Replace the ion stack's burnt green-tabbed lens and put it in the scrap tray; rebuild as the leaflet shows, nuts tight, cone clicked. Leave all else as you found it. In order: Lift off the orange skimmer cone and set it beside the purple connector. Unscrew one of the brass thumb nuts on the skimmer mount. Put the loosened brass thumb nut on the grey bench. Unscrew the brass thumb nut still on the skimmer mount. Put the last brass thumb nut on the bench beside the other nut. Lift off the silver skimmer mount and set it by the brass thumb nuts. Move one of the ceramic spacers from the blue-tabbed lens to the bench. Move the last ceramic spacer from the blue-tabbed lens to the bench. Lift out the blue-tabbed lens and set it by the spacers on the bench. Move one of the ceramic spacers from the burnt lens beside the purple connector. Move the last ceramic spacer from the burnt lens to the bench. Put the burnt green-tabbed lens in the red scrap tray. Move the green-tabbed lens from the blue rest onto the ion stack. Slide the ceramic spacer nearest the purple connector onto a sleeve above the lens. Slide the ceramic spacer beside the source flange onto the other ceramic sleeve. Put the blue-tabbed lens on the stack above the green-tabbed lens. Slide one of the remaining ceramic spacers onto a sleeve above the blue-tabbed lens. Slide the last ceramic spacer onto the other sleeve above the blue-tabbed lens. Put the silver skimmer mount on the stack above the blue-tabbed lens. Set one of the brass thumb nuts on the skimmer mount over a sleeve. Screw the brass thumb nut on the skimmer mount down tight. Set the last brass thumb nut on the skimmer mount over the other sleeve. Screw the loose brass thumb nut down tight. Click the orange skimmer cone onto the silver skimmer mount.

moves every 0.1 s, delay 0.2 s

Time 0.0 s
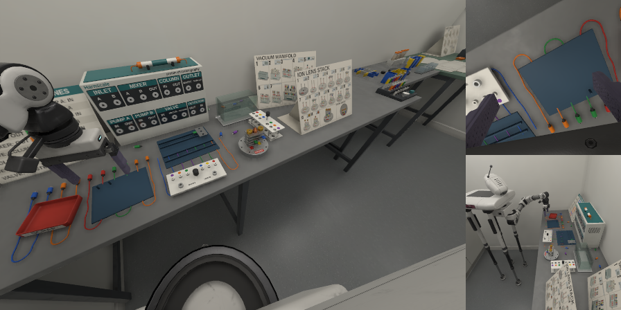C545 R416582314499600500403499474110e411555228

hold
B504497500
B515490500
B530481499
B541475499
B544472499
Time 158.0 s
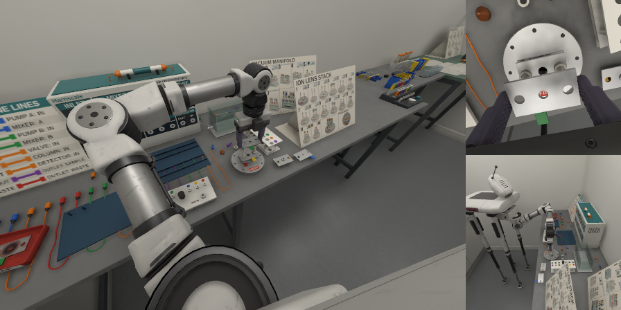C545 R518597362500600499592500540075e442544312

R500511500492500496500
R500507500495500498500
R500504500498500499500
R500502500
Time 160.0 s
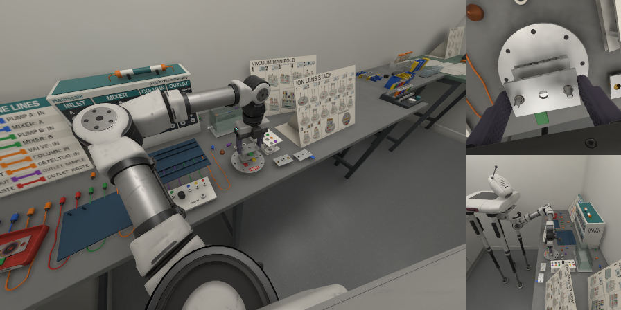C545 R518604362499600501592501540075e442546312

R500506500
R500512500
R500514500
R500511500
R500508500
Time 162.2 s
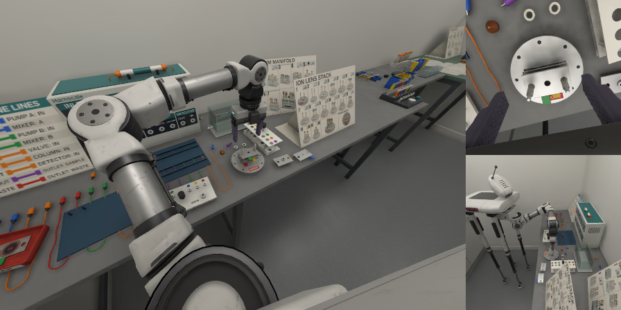C545 R514591371499600500592501540072e444542312

R483530533500500500470
R488541523e499526510
R493546513501500500500
R498542505
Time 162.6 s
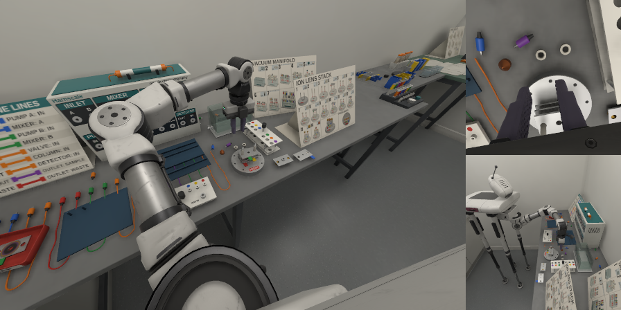C545 R506601384499600500591501540028e446549317

R499534501
R500523500
R500515500
hold
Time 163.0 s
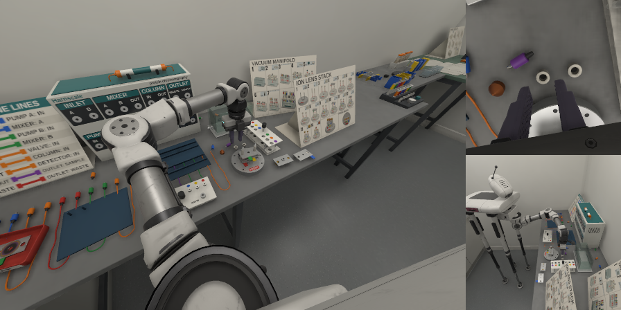C545 R505615386499600500592501540028e444556318

hold
R500500500
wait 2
R500511500
R500520500
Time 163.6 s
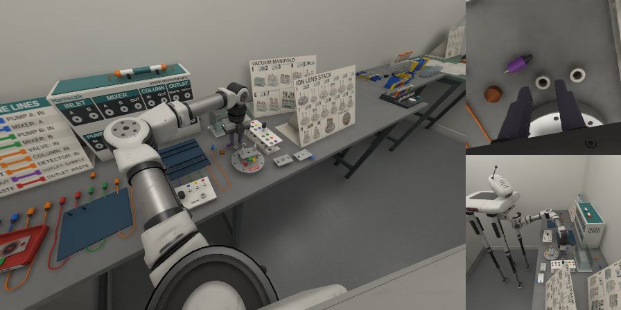C545 R506617386499600501592500540028e444557318

R500520500
R500511500
R499505500
hold
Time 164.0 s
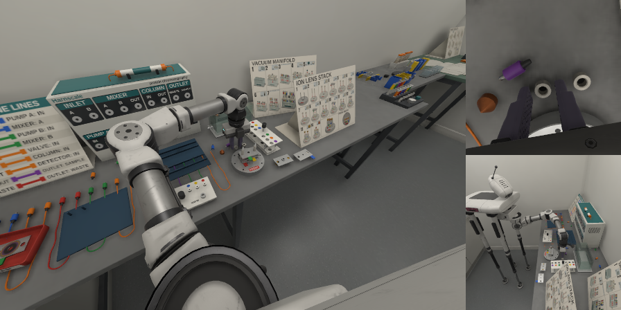C545 R506623386499600501592500540028e444560319

hold
R500500500500500500472
hold
hold
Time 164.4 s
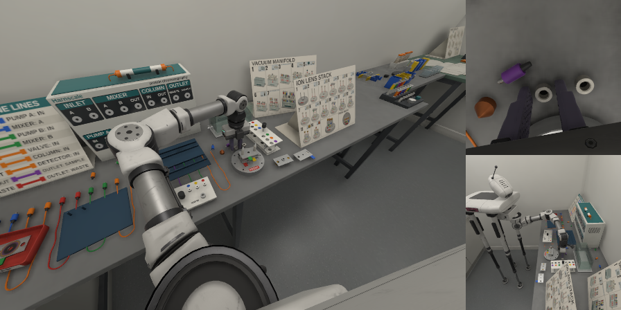C545 R505624386499600501592500540028e444560319

hold
hold
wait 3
R500493500
R500485500
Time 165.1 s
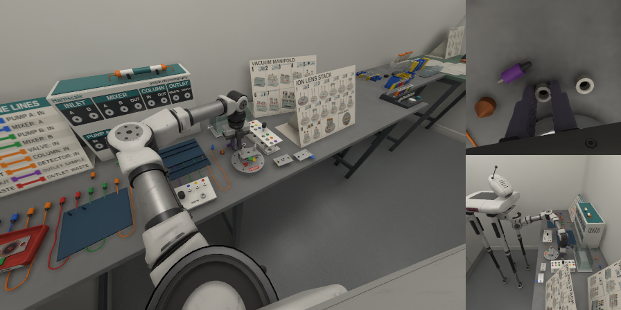C545 R505624386499600501592500540017e444560319

R500471500500498500500
R500460500500495500500
R501450498500493500500
R502448494500492500500
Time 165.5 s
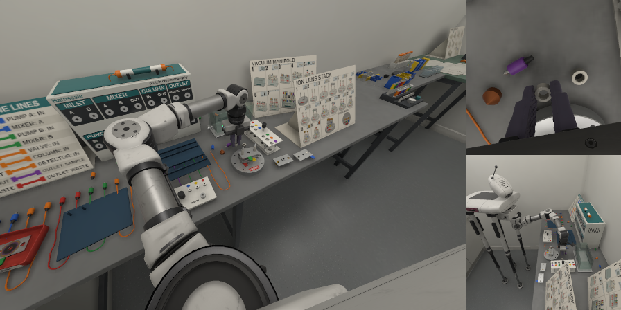C545 R505614386499600501590500543017e444555318

R504452484499491500500
R506459474499490500500
R509476462500491500500
R510493455500492500500e483497484
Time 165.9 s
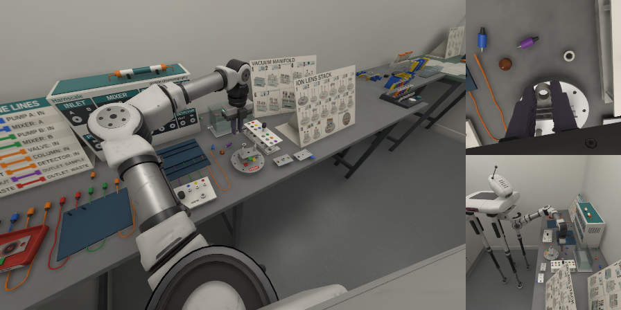C545 R507595380499600501584500554017e444545314

R510503456499493500500e482511490
R508505464499495500500e487510493
R506503476
R504502485
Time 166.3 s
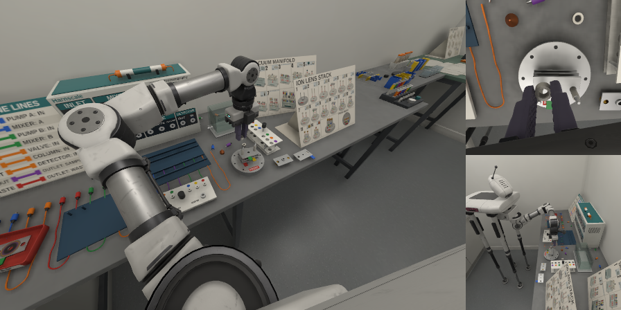C545 R511593363499600501579500562017e438545309

R503501493
hold
hold
R500500500
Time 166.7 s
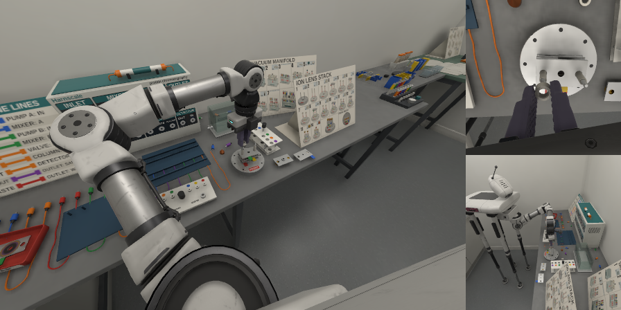C545 R512594359499600500578500562017e437544307

hold
R500504500
R500511500
R499515500
R499514500
R499510500500504500500
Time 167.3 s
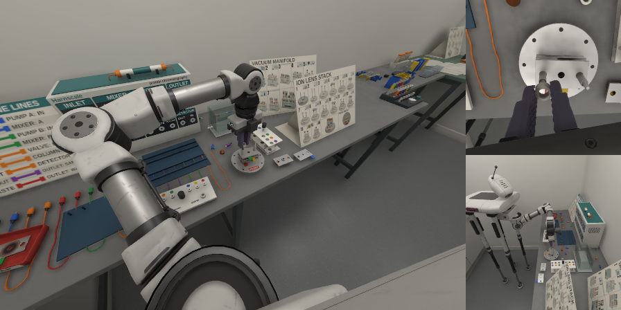C545 R512598359499600500578500562017e437546308

R500506500500511500500
R500504500500517500500
R501502500500520500500
R500502500500520500500
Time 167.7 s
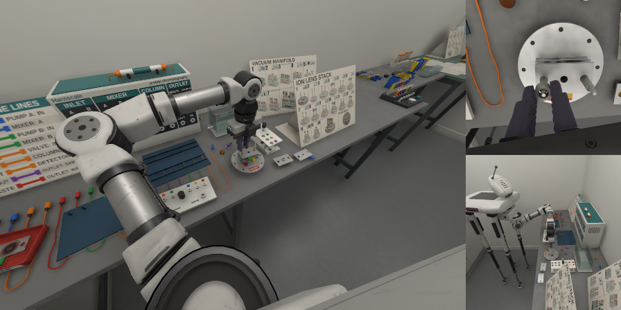C545 R512600359499600500586501551017e436548308

R500502500500520500500
R500502500500516500500
hold
hold
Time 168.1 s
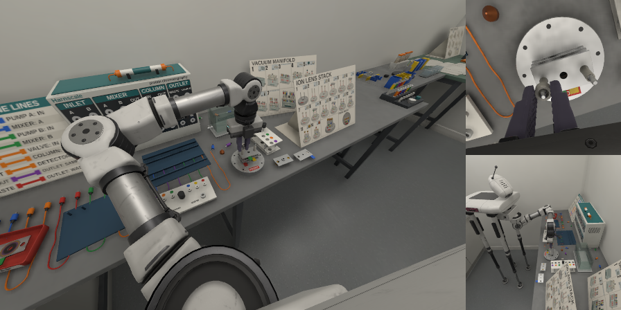C545 R512601359499600500597501525017e436551309

hold
R500505500500494500500
R500510500500488500500
R500512500500485500500
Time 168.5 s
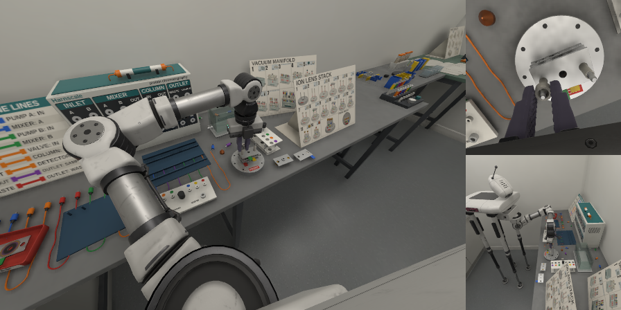C545 R512602359499600500595501530017e436551309

R500511500500485500500
R500508500500485500500
R499505500500485500500e499502500
R500503500500485499500
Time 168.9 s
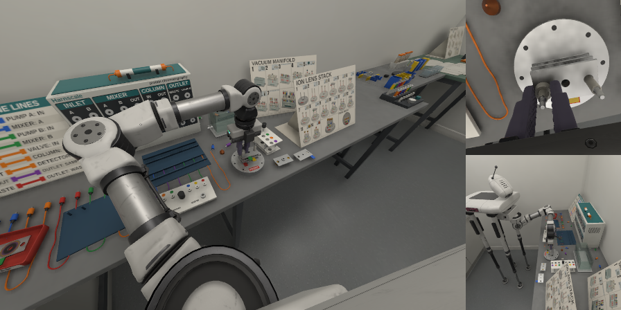C545 R512606359499600500588501547017e436551309

R500502500500486499511
R500501500500491500500
hold
hold
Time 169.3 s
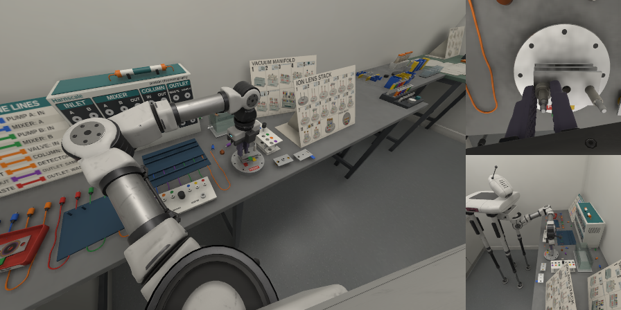C545 R512607359500600500578500563021e435551309

hold
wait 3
R500496500
R500492500
R500487500
